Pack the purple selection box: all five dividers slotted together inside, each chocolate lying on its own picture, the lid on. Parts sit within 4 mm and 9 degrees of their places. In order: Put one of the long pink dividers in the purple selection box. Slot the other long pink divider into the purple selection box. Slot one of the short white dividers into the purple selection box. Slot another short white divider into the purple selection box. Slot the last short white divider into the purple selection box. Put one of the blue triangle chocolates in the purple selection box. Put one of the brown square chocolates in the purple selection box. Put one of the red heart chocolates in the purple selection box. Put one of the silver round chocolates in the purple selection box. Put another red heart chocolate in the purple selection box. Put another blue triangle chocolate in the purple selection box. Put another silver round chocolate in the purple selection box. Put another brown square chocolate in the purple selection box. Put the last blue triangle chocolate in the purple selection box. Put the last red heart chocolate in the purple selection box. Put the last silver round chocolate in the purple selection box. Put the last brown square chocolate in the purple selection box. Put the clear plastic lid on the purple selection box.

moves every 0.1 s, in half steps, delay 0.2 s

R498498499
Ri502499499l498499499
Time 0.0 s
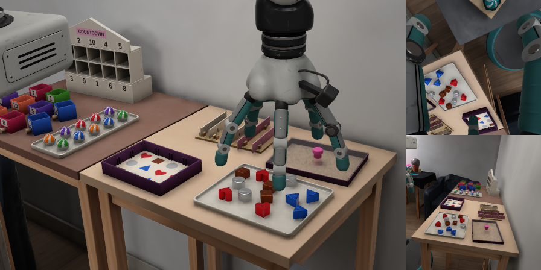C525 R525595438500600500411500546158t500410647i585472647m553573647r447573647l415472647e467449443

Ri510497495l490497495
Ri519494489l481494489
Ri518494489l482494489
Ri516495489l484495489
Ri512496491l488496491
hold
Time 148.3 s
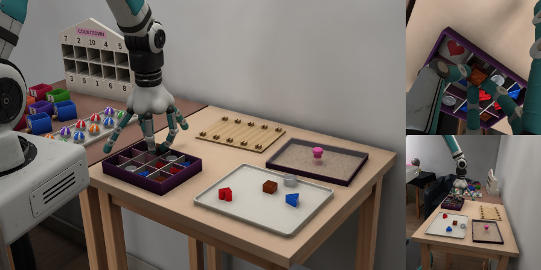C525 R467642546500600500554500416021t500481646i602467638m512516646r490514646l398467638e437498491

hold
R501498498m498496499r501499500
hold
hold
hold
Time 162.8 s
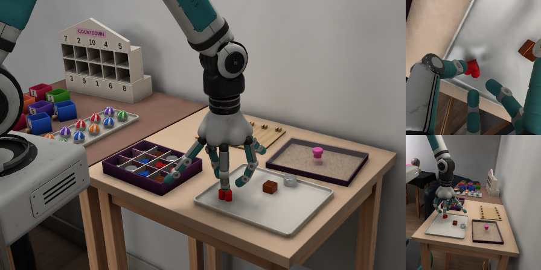C525 R507641502500600500550500414037t500474647i613463629m516521647r485521647l388464630e454497471

R500524500
R500524500
R499518497t500502500m498498500r501498500l499499499
R499512497t500505500m497496500r503496500
Rm497496500r503496500
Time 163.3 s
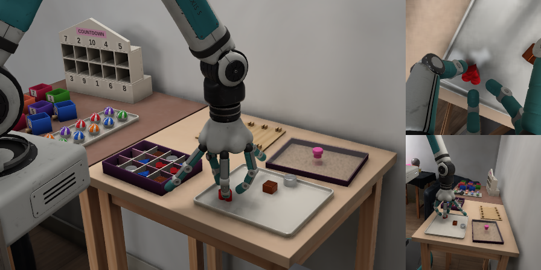C525 R507646502500600500550500414037t500474647i613463629m516521647r485521647l388464630e456499473

R498500499t500505500m497495500r503496500
Rt500505500m496495500r503496500
Rt500505500m496495500r503496500
Rt500505500m496495500r504495500
Rt500502498i499500501m498498498r502498498
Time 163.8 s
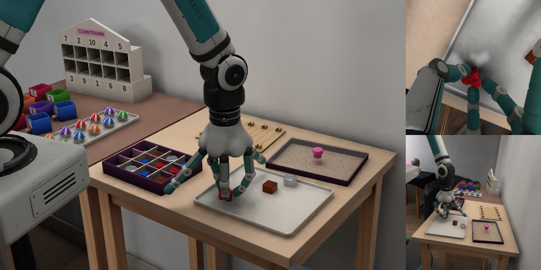C525 R507647502500600500550500414023t500481647i613463629m511515647r488516647l387463629e458500473

Rt500503497i497501503m498497497r502497497l502501502
Ri496501504l504502504
Ri495502504m498498498l505502504
Rr502498499l504501503
R499494497t500503499i497501502l503501502
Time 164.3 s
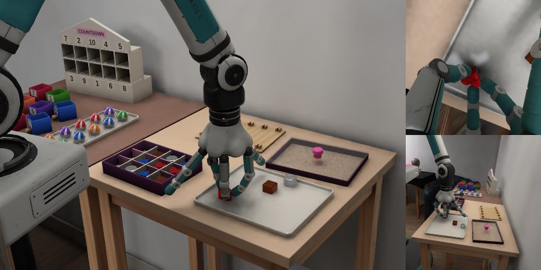C525 R507647502500600500550500414021t500481646i610464632m511514647r489515646l390464632e458500473

R499486497i495502504l505502504
R499474497500498500500
R497466501500492500500
R489470510500466500500
R477478523500438500500
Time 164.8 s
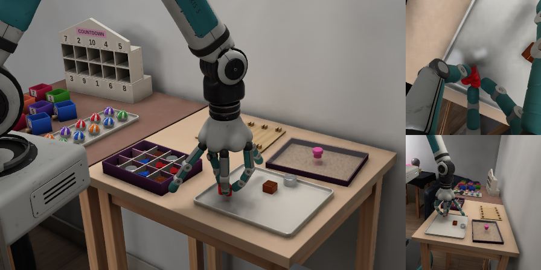C525 R507643502500600500552500414021t500481646i603467637m511514647r489515647l397467637e456498472

R467486536500424500500
R458488547500418500500
R451490553500416500500
R448492556500414500500
R445494557500414500500
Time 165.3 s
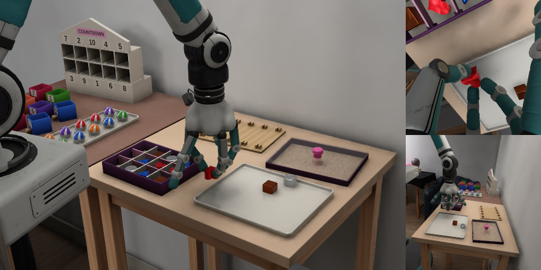C525 R498638511500600500593500462021t500481646i602467638m511514647r489515647l397467638e449495473

R444496559502416501500
R445496561501416503500
R445496561499416502500
R444498559500416500500
R446498560502416501500
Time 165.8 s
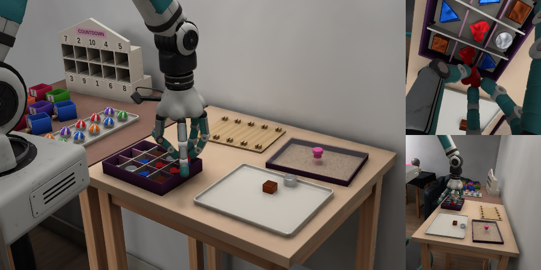C525 R483637528500600499591500542021t500481646i602467638m511514647r489515647l398467638e442495480

R447498558502416501500
R448498556501416503500
R451500553501416503500
R454500550502416501500
R463500541502424501500
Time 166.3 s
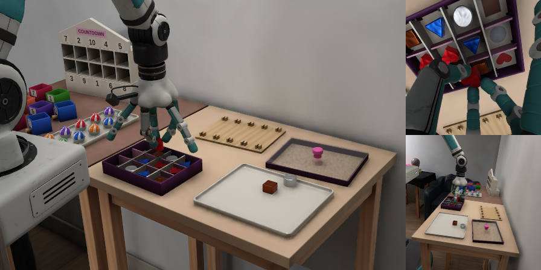C525 R468637545500600499531501595021t500481646i602467638m511514647r489515647l398467638e437496487

R473504528500436500500
R485506515500454500500
R493510506502470501500
R500514500502486501500
R501518498
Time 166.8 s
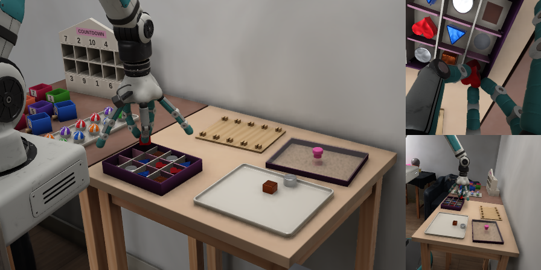C525 R460639554500600499472501596021t500481646i602467638m511514647r489515647l398467638e433499493

R501514498500500500500
R501508498
hold
hold
hold
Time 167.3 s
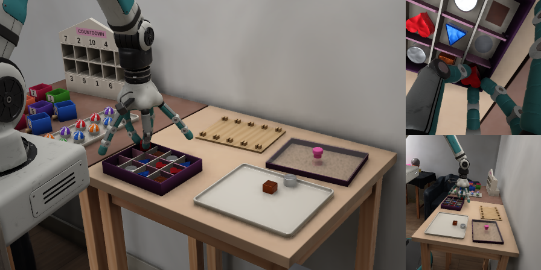C525 R460643554500600500468500595021t500481646i602467638m511514647r489515647l398467638e434500496

hold
R502498496
hold
R502498496
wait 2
Ri499500500m499499500r501498499l501500500
Rt500501500i499500500r500499500l501500500
Rt500499500i501500500m500500499r500501500l499500500
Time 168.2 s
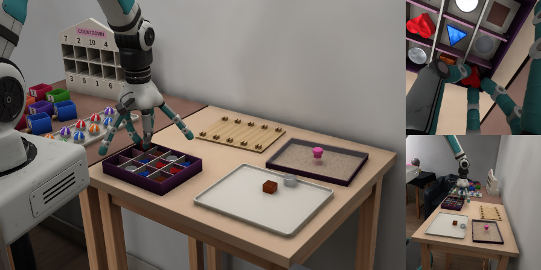C525 R460643554500600500468500595021t500481646i602467638m511514647r489515647l398467638e435500495

Ri501500500m500500499r500501500l499500500
Rt500499500m501501500r499501500
Rt500499500r499501500
Rt500498500m501502500r499501500
Rt500499500i504498496m501502500l496498496
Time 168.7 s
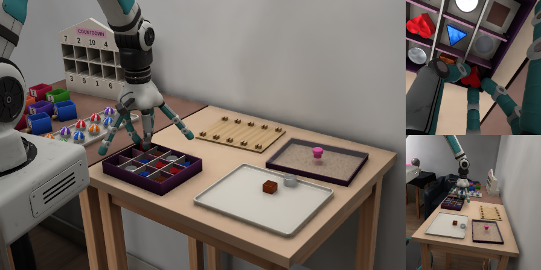C525 R460643554500600500468500595023t500480647i602467638m512515646r488516647l397467638e435500495

Ri507497494l493497494
Ri508497493l492497493
Ri507498494l493498494
hold
Ri503499498
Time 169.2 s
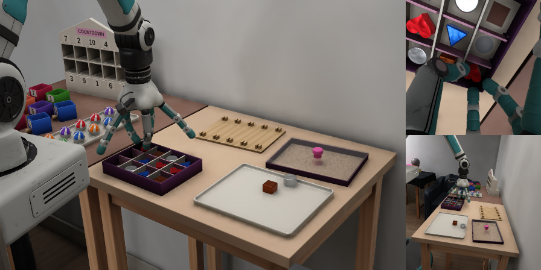C525 R460643554500600500468500595027t500479647i608465633m513517647r487517647l392465633e435500495

R502496496t500499500m501501500r499501500l498499499
R506482496t500495500m503504500r497504500
R517468490t500493500m504506500r496506500
R549470473
R581480459l499500499
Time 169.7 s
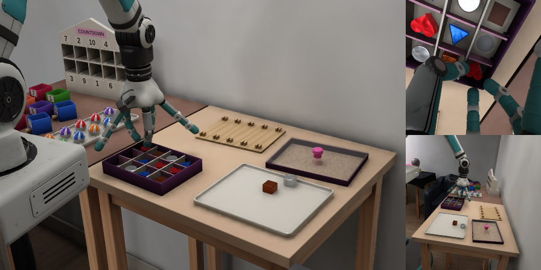C525 R461640554500600500468500595032t500476647i613463629m514519647r486519647l387463629e434500494

R600488450
R607490448
R608494446
R606496446
R606498446501502498500
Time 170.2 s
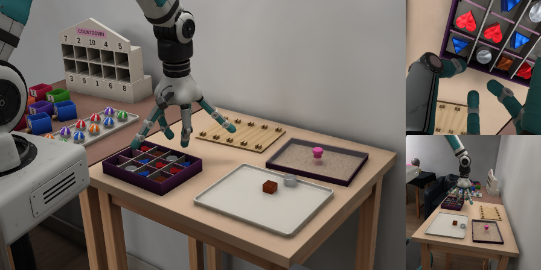C525 R486636542500600500468500595041t500472647i613463629m517523647r483523647l389464631e442498487

R608498446
R608500446
R605502447
R605504447
R601504448498502499500
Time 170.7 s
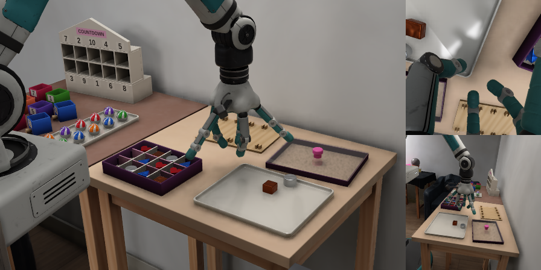C525 R516636527500600501469499595041t500472647i613463629m517523647r483523647l389464631e456502482

R590508454
R572510464
R547514477
R525518487
R507512494
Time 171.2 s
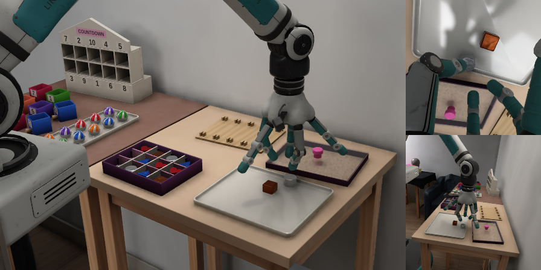C525 R540639515499600500470500595041t500472647i613463629m517523647r483523647l389464631e470511478

hold
hold
R498498499
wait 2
R497498501
R496498500
hold
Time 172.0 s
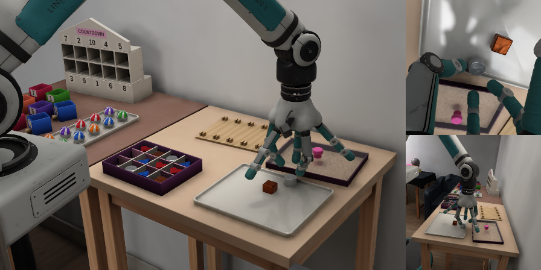C525 R542641514500600500470500595041t500472647i613463629m517523647r483523647l389464631e472513478

R498498499
hold
hold
R498512499
R498524499
R498524499
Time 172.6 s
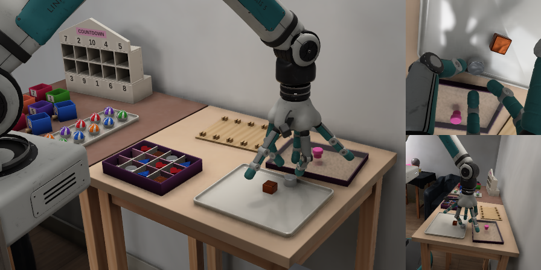C525 R542641515500600500470500595041t500472647i613463629m517523647r483523647l389464631e472513478

R498516499t500502500m499498500r502498500
R498510499t500505500m497496500r504495500
R498506499t500505500
Rt500505500m497496500r504495500
Rt500505500m497496500r503496500
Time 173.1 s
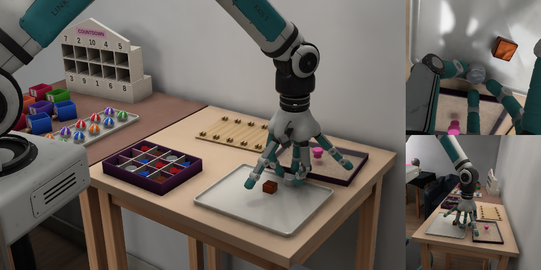C525 R542647515500600500470500595035t500475647i613463629m515521647r485520647l389464631e474516479

Rt500502499m499498499r502498499
Rt500504498i498501502m497497498r502496498l501500500
Ri496501503r502497498l502501502
Ri496501504m498497499l502501502
Ri495502504m499496499l501500501
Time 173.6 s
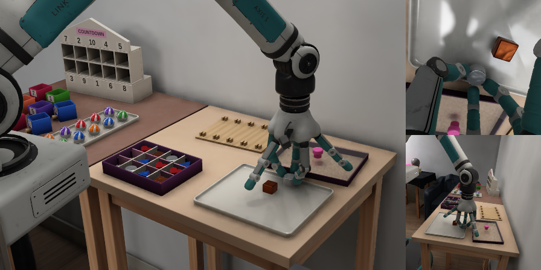C525 R542647515500600500470500595025t500479646i612464630m513518646r489515646l391465633e475516479

Ri494502505
Ri496501503l501500501
R499492497i496501503
R499486497
R496474498500504500500
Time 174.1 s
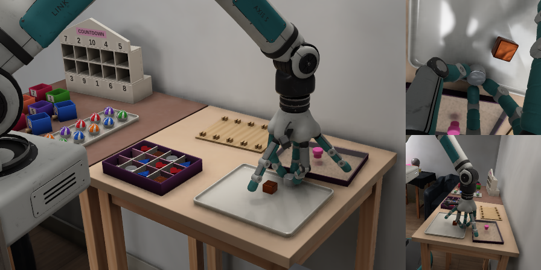C525 R542647515500600500470500595023t500480646i605466636m513518647r490514645l393465634e475516479

R488464502500508500500
R454464515501524498500
R416474529500542500500
R395484537500546500500
R388490537500544500500
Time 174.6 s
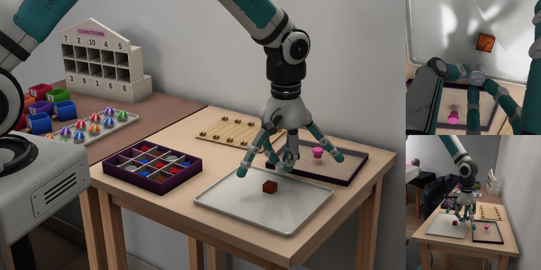C525 R535640517500600500483500599023t500480646i603466638m513518647r490514645l393465634e470511479

R386492536502542501500
R386494538501540503500
R386494538499540502500
R386496536500540500500
R388498537502538501500
